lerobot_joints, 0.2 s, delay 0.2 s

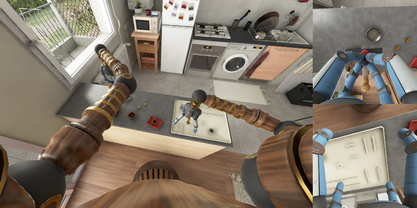R joints 72 64 -112 126 56 -89 42, 481 -272 1090, 0 1 -100, 95 31 1, 195, tips 0 -110 179, 110 0 179, 0 109 179, -110 0 179. L joints -20 71 78 59 -68 -90 84, 849 339 1175, 0 1 -100, 50 -86 -1, 17, tips 0 17 178, 18 0 178, 0 -20 179, -19 1 179. Torso joints 634. Base. Camera 105 -16 1867, 56 -2 -83, -4 -100 -1
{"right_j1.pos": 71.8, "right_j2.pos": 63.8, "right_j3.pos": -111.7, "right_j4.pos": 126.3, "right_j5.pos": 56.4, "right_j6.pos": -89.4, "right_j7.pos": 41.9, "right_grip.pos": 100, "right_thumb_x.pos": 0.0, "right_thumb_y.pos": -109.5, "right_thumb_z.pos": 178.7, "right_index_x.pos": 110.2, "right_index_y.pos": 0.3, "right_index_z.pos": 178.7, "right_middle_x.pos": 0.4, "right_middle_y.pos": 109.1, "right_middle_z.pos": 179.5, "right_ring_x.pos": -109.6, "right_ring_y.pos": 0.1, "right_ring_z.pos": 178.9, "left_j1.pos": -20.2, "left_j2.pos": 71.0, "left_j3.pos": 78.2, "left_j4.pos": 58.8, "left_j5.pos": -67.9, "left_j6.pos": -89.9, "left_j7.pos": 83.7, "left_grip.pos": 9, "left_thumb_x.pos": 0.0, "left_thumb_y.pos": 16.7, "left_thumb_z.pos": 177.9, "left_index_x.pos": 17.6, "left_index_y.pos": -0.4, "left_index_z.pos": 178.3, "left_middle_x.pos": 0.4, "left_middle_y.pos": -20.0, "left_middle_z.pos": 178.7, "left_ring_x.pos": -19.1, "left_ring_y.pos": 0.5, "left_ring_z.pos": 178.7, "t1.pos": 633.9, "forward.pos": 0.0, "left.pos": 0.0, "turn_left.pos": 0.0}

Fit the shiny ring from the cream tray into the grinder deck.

{"right_j1.pos": 72.6, "right_j2.pos": 64.0, "right_j3.pos": -111.9, "right_j4.pos": 126.3, "right_j5.pos": 56.5, "right_j6.pos": -89.0, "right_j7.pos": 41.3, "right_grip.pos": 100, "right_thumb_x.pos": 0.0, "right_thumb_y.pos": -108.7, "right_thumb_z.pos": 179.2, "right_index_x.pos": 109.8, "right_index_y.pos": 0.3, "right_index_z.pos": 178.9, "right_middle_x.pos": 0.4, "right_middle_y.pos": 109.5, "right_middle_z.pos": 179.4, "right_ring_x.pos": -110.5, "right_ring_y.pos": 0.1, "right_ring_z.pos": 178.7, "left_j1.pos": -21.1, "left_j2.pos": 71.0, "left_j3.pos": 78.2, "left_j4.pos": 60.0, "left_j5.pos": -67.9, "left_j6.pos": -90.2, "left_j7.pos": 83.5, "left_grip.pos": 1, "left_thumb_x.pos": -2.0, "left_thumb_y.pos": 6.7, "left_thumb_z.pos": 172.3, "left_index_x.pos": 0.6, "left_index_y.pos": -3.5, "left_index_z.pos": 168.3, "left_middle_x.pos": -4.6, "left_middle_y.pos": 15.0, "left_middle_z.pos": 152.8, "left_ring_x.pos": 10.9, "left_ring_y.pos": -9.7, "left_ring_z.pos": 158.6, "t1.pos": 634.0, "forward.pos": 1.0, "left.pos": 1.6, "turn_left.pos": -0.1}
